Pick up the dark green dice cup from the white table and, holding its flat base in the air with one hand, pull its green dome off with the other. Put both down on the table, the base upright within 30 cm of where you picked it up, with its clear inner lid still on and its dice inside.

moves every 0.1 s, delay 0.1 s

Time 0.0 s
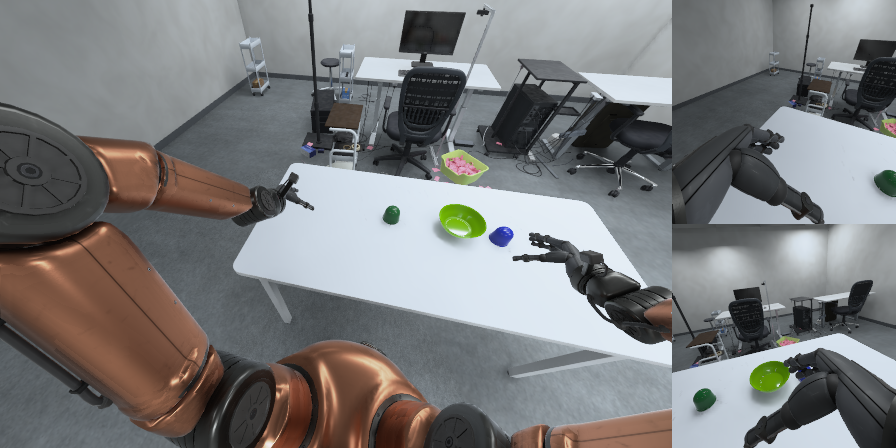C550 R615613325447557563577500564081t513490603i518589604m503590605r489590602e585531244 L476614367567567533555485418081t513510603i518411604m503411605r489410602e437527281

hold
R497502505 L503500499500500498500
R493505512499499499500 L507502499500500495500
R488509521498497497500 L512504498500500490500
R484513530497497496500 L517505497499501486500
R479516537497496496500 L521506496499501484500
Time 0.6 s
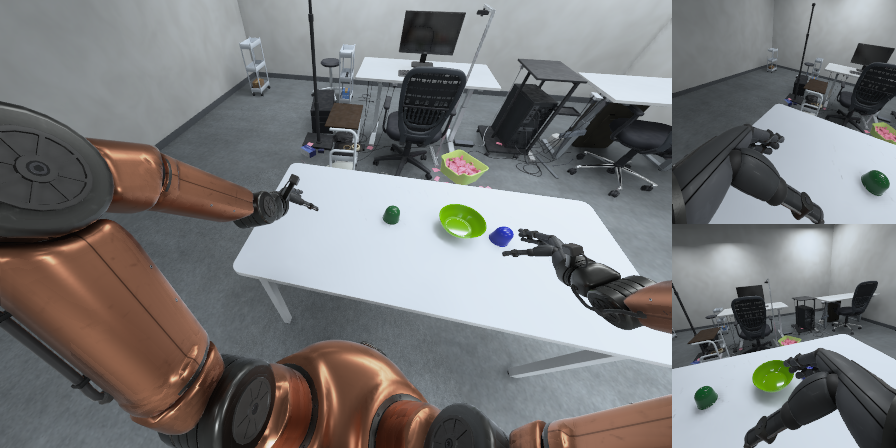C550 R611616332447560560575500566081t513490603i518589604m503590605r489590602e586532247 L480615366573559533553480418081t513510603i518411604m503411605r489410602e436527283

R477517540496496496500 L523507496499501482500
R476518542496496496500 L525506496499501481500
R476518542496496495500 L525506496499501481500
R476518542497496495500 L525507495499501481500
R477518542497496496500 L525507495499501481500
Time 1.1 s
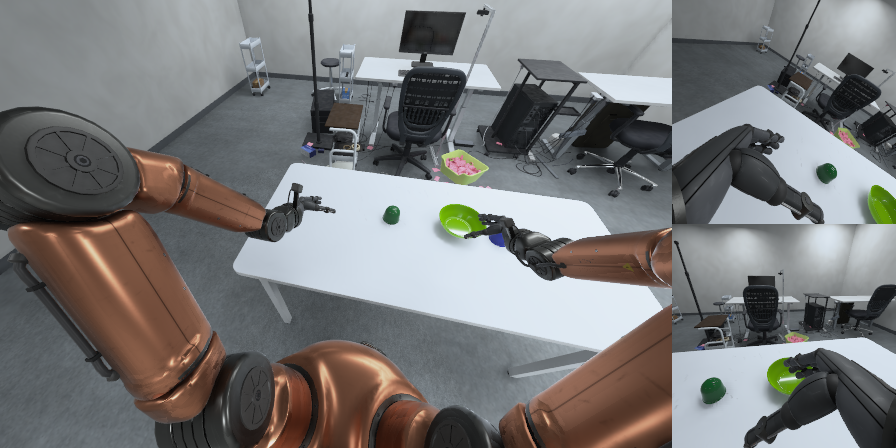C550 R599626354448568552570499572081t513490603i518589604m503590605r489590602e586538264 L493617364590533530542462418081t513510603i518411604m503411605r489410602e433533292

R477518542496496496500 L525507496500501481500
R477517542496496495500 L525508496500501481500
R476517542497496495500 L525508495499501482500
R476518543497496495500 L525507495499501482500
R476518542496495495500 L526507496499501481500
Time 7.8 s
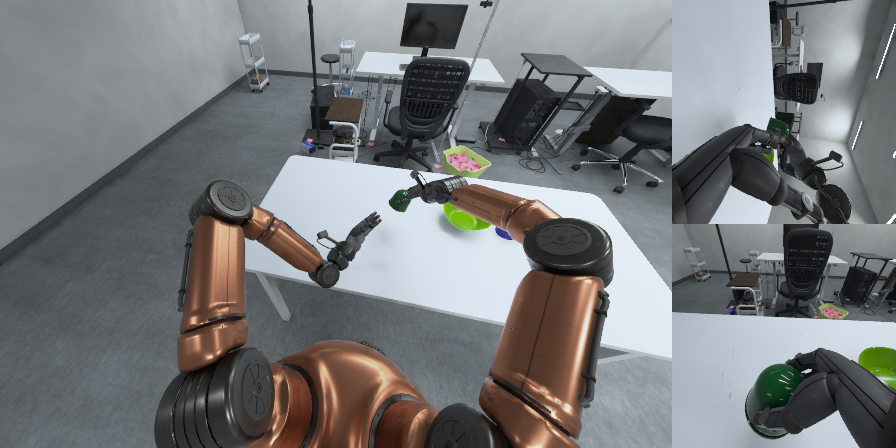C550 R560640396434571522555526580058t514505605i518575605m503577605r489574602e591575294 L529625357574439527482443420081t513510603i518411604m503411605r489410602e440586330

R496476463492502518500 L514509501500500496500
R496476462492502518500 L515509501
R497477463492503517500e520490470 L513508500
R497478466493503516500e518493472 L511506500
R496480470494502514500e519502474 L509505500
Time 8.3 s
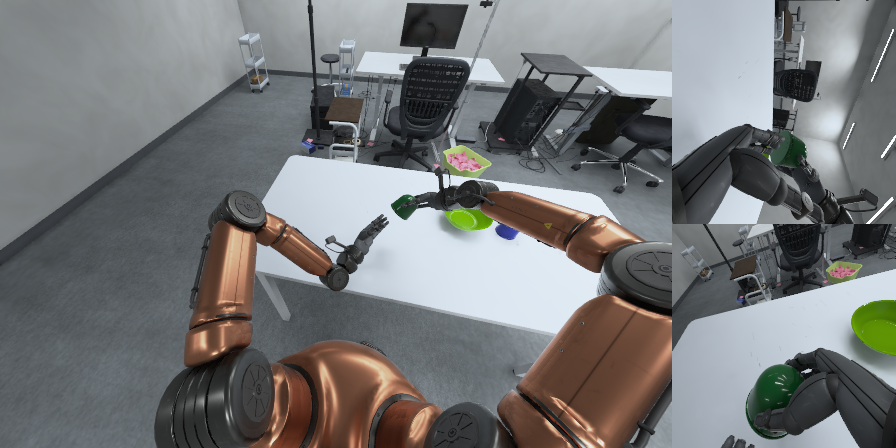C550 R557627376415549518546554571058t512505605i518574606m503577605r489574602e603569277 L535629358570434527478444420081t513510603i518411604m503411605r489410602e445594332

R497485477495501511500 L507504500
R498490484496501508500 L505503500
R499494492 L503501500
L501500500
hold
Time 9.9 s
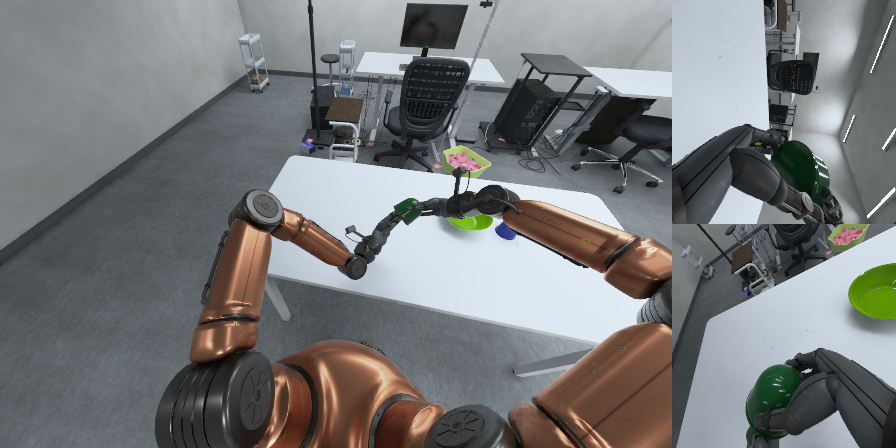C550 R555620365408534517536567565058t512505605i518574606m503577605r489574602e610570268 L549626363573435522476446419081t513511603i518411604m503411605r489410602e454594333

hold
Li500505501m500505500r500505500
hold
Li500506501m500505500r500505500
Li500505500m500505500r500505500
L500500500i500505500m500505500r500505500
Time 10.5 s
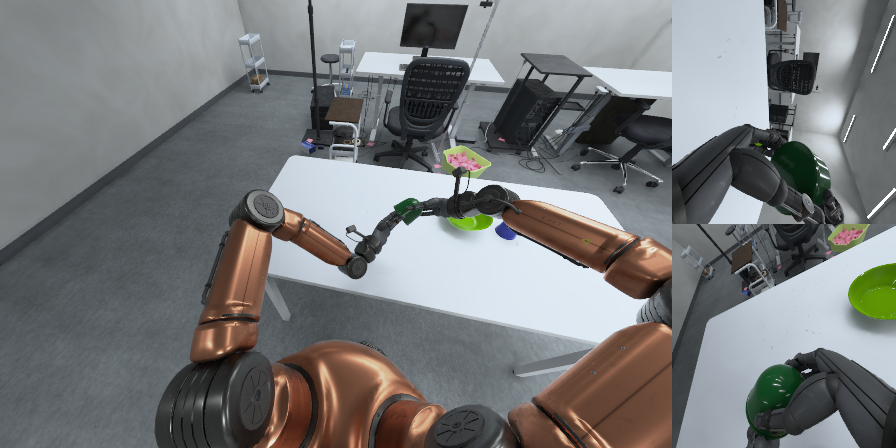C550 R555620365408534517536566565058t512505605i518574606m503577605r489574602e610570268 L549626363573435522476446420081t513512603i518418606m503416605r490416602e455594333

Li500504500m500505500r500505500
Li500504500m500505500r500505500
Rt505553480r502491499 Li500504500m500505500r500505500
Li500504500m500505500r500505500
Li500504500m500505500r500505500
Li500504500m500505500r500505500
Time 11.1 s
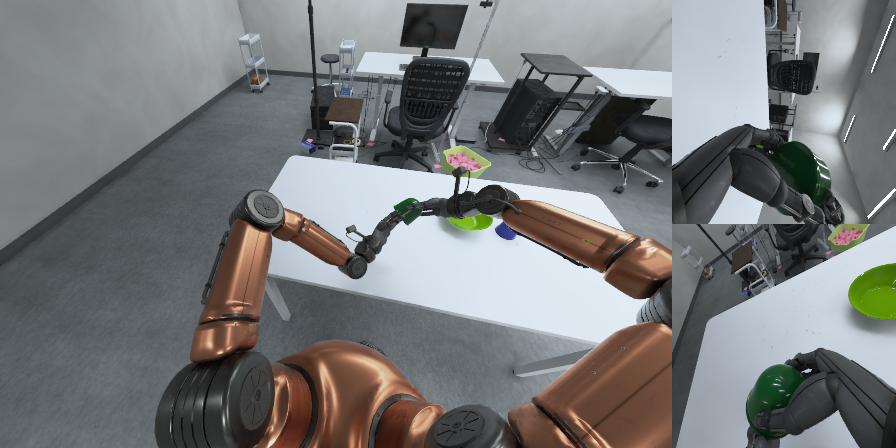C550 R555620365408534517536566565058t512505605i518574606m503577605r489575602e610570268 L549626364573435522476446420075t513512603i518425605m504425605r490425602e455594333

Li500504500m500505500r500505500
Lt500493502i500502500m500501500r500504500
Lt500482504i500506500m500503499
Lt500472504i500512499m500506499
Lt500471504i500514499m500508499
Lt500470503i499517498m500512498r500504500
Lt499471503
hold
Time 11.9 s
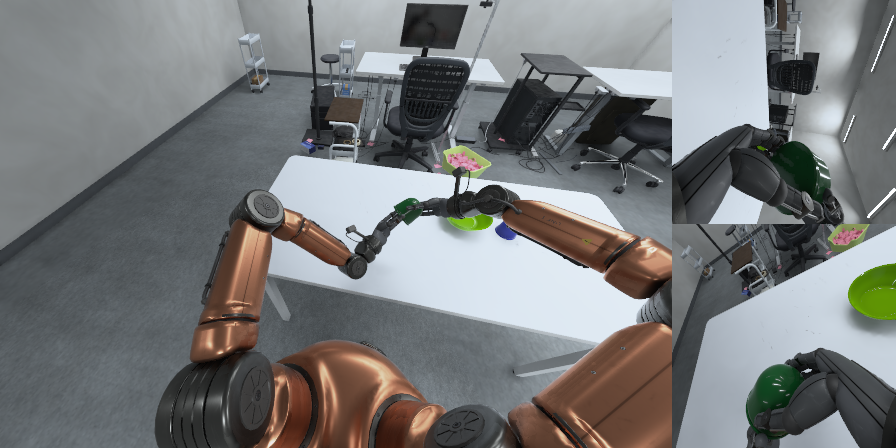C550 R555620365408534517537566565058t512505605i518574606m503577605r489575602e610570268 L549626363573435522476446420068t514508604i518428605m503427605r489431602e455594333

Lr501505499
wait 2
R501498500
R503496500
R505494501
R507493502
R508492503
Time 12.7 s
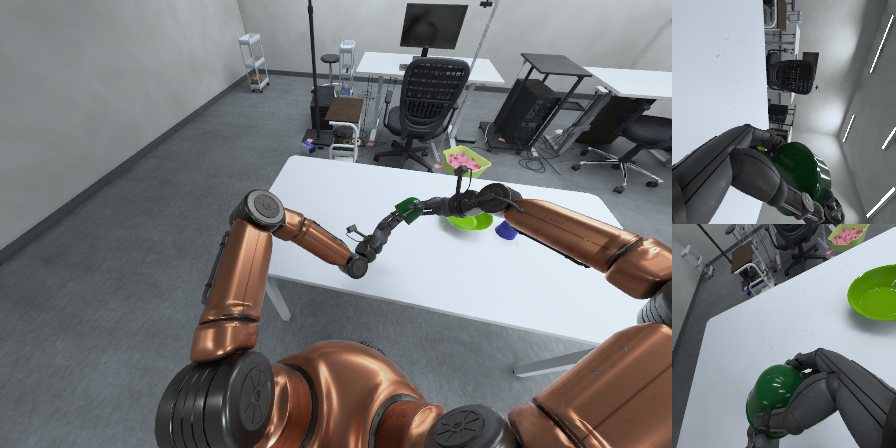C550 R556619365407534516536567565058t512505605i518574606m503577605r489575602e610570268 L550625364572435522476446419068t514509604i518429605m503428605r490432602e455594333

R510491503 L497503500t498471503r500504500
R512490504
R513489504t507553480r502490500
R515488505
R511490503 Lt498472503i500513499m501508499r501505499
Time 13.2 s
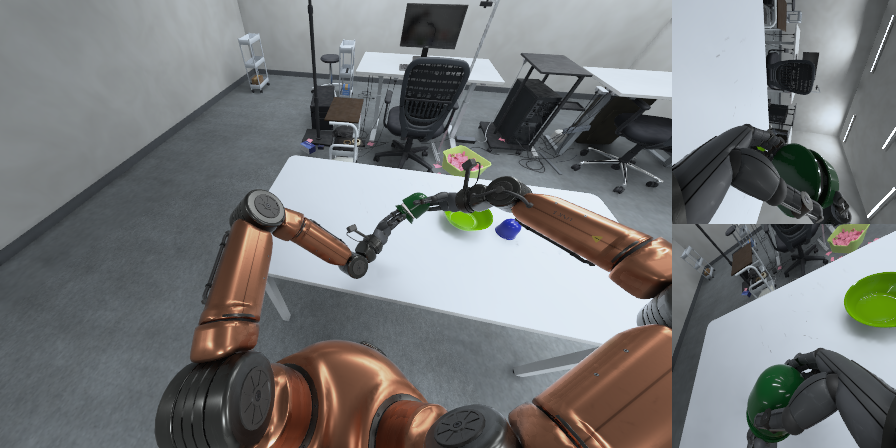C550 R561615367407534517536567565058t513505605i518574606m503577605r489574602e610571267 L549626364572435522476446419065t513508604i518431605m503430605r489432602e455594333

R508492502e502504499
R507494502e503507499
R506495502e502506500
R504495501e502505500 Le502496500
R502497500
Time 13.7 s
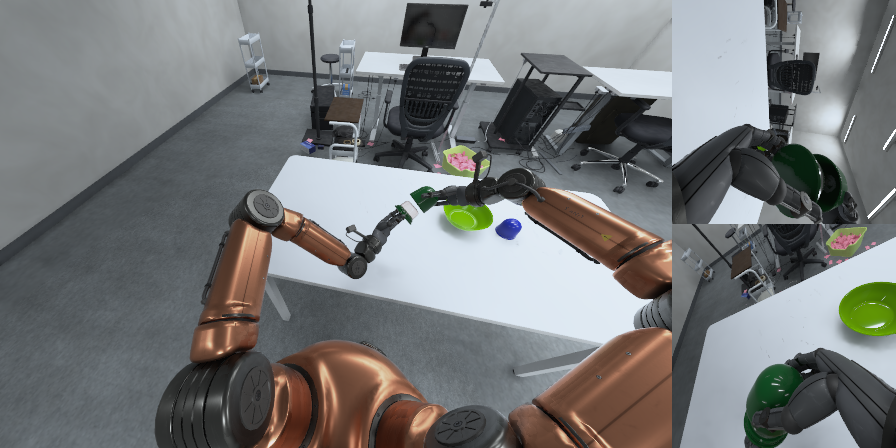C550 R565611368408534517536567565058t515505605i518574606m503577605r489573602e611572267 L549626364573435522476446420065t512508604i518432605m503430605r489432602e455594333

Rt502553480
hold
hold
R509498503
R520497507501500499500 Lt500472503i498512498
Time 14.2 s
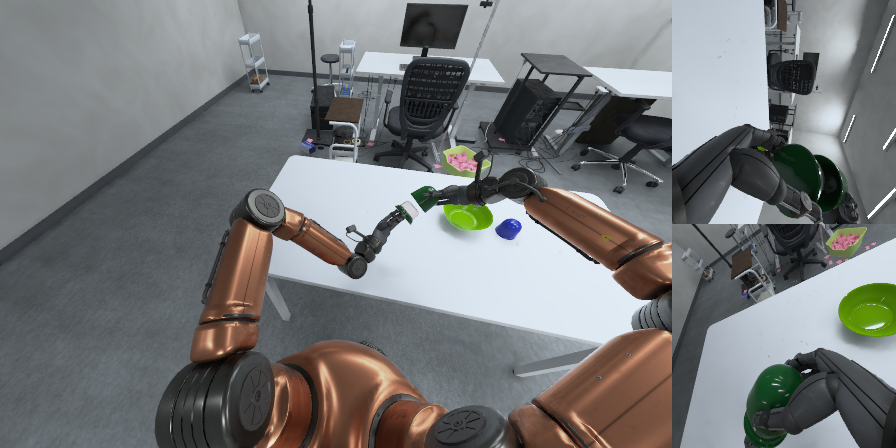C550 R566611368408534517536567565058t514505605i518574606m503577605r489574602e612573267 L549626364573435522476446419065t512508604i518432605m503430605r489432602e455593333

R529502512502499496500
R533510515503499492500
R525521513504499487500
R514531510506499483500 Lt501473503
R506535507507499482500
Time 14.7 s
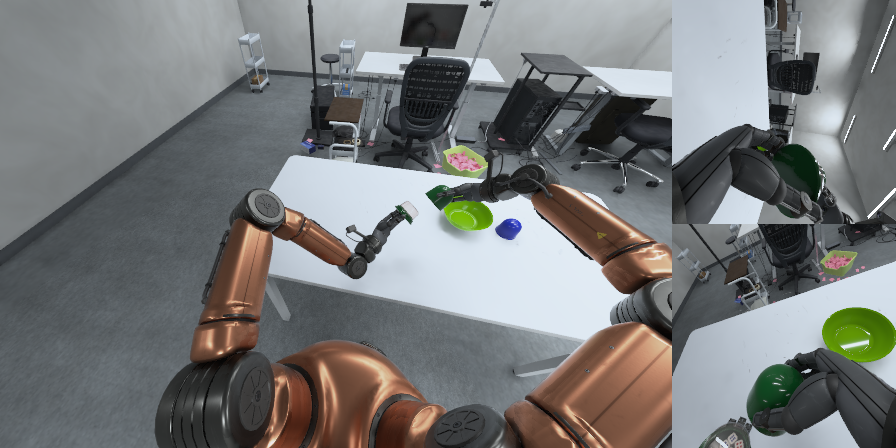C550 R580618374413547518545557569058t514505605i518574606m503577605r489574602e611578270 L549626364573435522476446420065t512508604i517432605m503430605r489432602e455593333

R504535506507499482500
R505536506506499482500
R505536507506499482500t501553480i499468494r502491499e491492510
R504536507507499482500
R504535506507499482500
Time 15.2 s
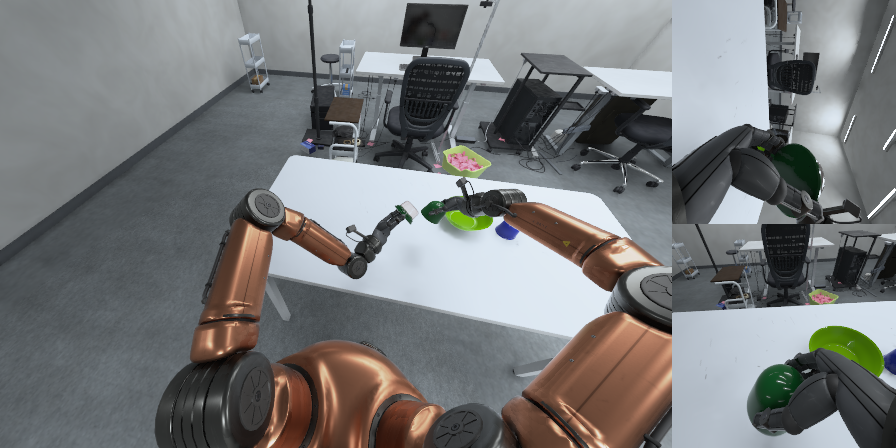C550 R583638378433571523558531575058t513505605i518574606m503577605r490574602e609577274 L549626364573435522476446420065t513508604i517431605m503430605r489432602e455593333

R503530505505499485500
R503524504504499488500
R503521503504499489500e485494515
R503524503504499489500e496510510 Lt499474503m501507500
R502531504504499489500
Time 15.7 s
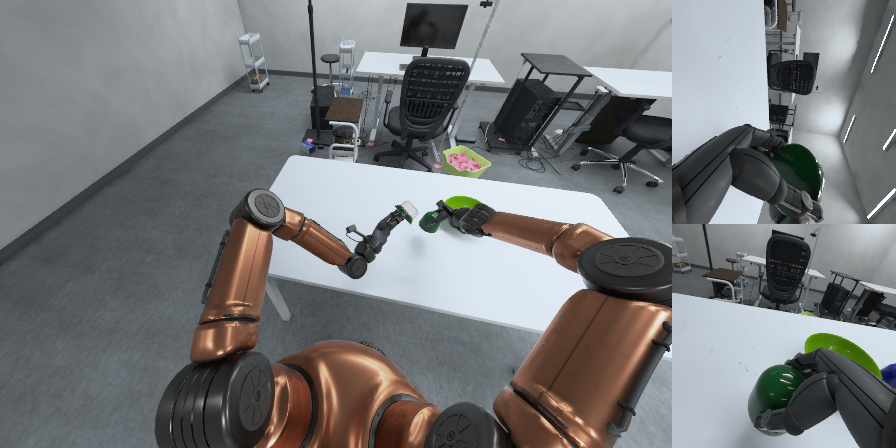C550 R585654381452583528561509579058t511505605i518574606m503577605r490574602e601572282 L549626364573435522476446420065t513508604i517431605m503430605r489432602e455593333

R502533503503500492500
R501528502
R500521501501500499500
R500514500t505553480
R500507500
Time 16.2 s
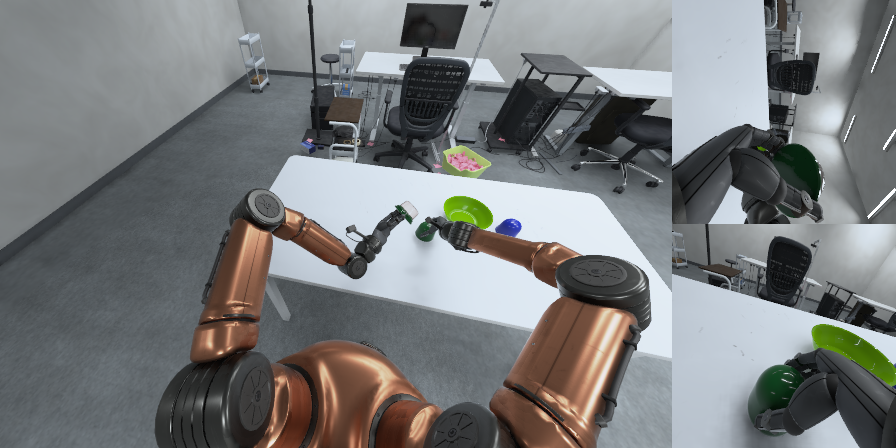C550 R586669382460586531561501579058t511505605i518574606m503577605r490574602e604587284 L549626364573435522476446420065t513508604i517431605m503430605r489432602e455593333

hold
R500503499 Lt498475503
hold
Rt505553481i498470494m501482497
Rt502527496i498485499m500491499r501496500
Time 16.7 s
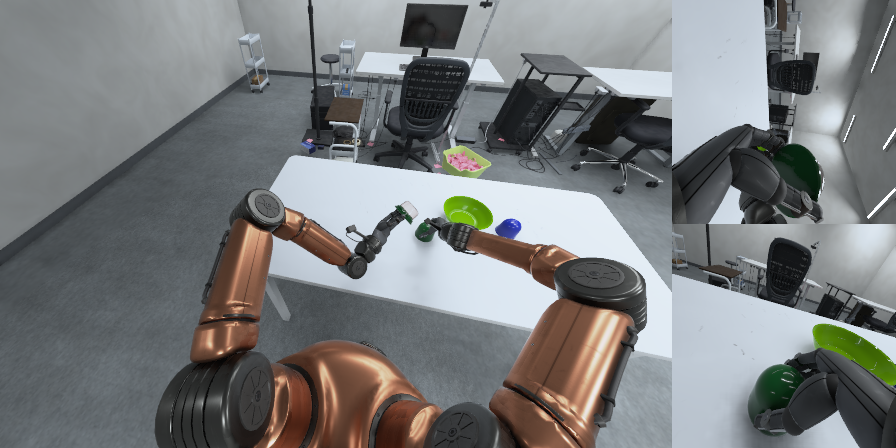C550 R586669382460586531561500579058t512505605i518574606m504577605r490574602e605589284 L549626364573435522476446419065t513508604i517431605m503430605r489432602e455593333

Rt500499500i500501500m499500500r500501500
R500503499t499498499i500502500m500502500r500502500
Rt499497499i500504500m500504500r500505500
Rt500487498i500511500m500512500r500511500
R500500500i500511499m500512500
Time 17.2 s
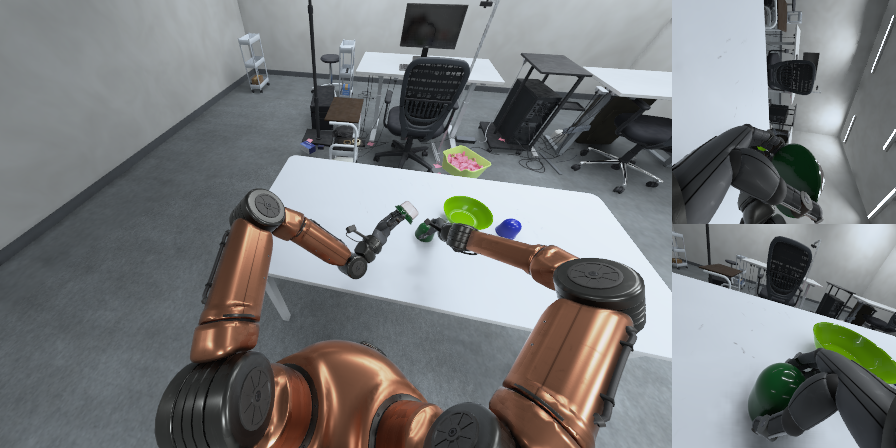C550 R586670382460586531561500579066t512500604i518578606m504581605r490578602e605589284 L549626364573435522476446420065t512508604i517431605m503430605r489432602e455593333

Rt501495500i499505499m500505500r500504500
Rt501503501i499497500m500497500r500497500
Rt500506502i500497500m500492500
Ri500499499
Ri500502499
